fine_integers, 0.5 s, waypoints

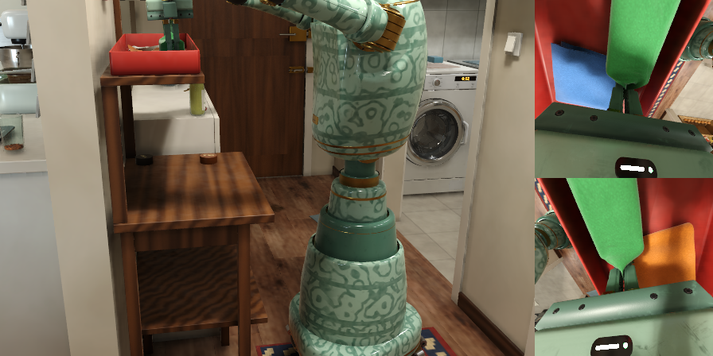R 569 -42 1186, -6 -1 -100, 100 1 -6, 4. L 568 148 1187, -5 0 -100, -100 0 5, 5. Base. Camera 609 1613 1324, -18 -93 -31, -98 19 0
56906,-4243,118623,-21795,-22113,704,436,56805,14770,118699,21957,-21975,-520,511,0,0,0

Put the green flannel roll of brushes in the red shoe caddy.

58137,-4203,117858,-21888,-22229,545,419,57914,14742,117909,22006,-22032,-369,571,19,-25,0
